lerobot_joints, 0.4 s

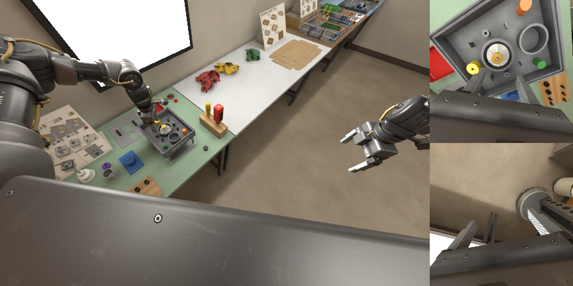R joints 115 64 -122 118 -77 5 -125, 420 -441 1127, -1 0 -100, -100 6 1, 110. L joints 95 42 -124 89 -59 3 -118, 537 380 1004, 0 1 -100, -97 -25 -1, 66. Torso joints 914. Base. Camera 118 8 1594, 51 8 -86, 15 -99 0
{"right_j1.pos": 115.0, "right_j2.pos": 64.4, "right_j3.pos": -122.2, "right_j4.pos": 118.3, "right_j5.pos": -77.0, "right_j6.pos": 5.1, "right_j7.pos": -124.9, "right_grip.pos": 100, "left_j1.pos": 94.6, "left_j2.pos": 42.4, "left_j3.pos": -123.7, "left_j4.pos": 89.4, "left_j5.pos": -59.4, "left_j6.pos": 3.3, "left_j7.pos": -118.5, "left_grip.pos": 60, "t1.pos": 913.6, "forward.pos": 0.0, "left.pos": 0.0, "turn_left.pos": 0.0}

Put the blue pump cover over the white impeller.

{"right_j1.pos": 115.0, "right_j2.pos": 64.4, "right_j3.pos": -122.2, "right_j4.pos": 118.1, "right_j5.pos": -77.0, "right_j6.pos": 5.1, "right_j7.pos": -125.1, "right_grip.pos": 100, "left_j1.pos": 96.1, "left_j2.pos": 55.9, "left_j3.pos": -124.2, "left_j4.pos": 99.1, "left_j5.pos": -60.9, "left_j6.pos": -0.9, "left_j7.pos": -113.1, "left_grip.pos": 60, "t1.pos": 913.6, "forward.pos": 0.0, "left.pos": 0.1, "turn_left.pos": 0.0}
